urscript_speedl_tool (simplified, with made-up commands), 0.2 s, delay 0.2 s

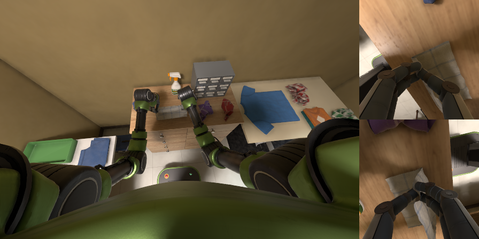R 34 748 480, 0 100 -7, -4 -7 -100, 0, tips 0 -8 145, 12 1 145, -12 2 147. L -172 747 461, -3 100 -6, 46 7 88, 0, tips 0 3 145, 12 -5 146, -12 -4 147. Base. Camera 1015, 0 89 46, 100 0 0

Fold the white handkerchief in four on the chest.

right: speedl(in_tool([-0.009, -0.072, 0.066, -0.35, 0.00, 0.03]), a=5)
right: rq_move(255)
right: set_thumb([0.000, 0.000, 0.000])
right: set_index([0.000, 0.000, 0.000])
right: set_middle([0.000, 0.000, 0.000])
left: speedl(in_tool([0.029, 0.066, 0.072, 0.34, 0.01, 0.02]), a=5)
left: rq_move(255)
left: set_thumb([0.000, -0.014, -0.011])
left: set_index([0.000, 0.010, -0.009])
left: set_middle([0.000, 0.012, -0.007])
set_base([0.000, 0.000, 0.00])
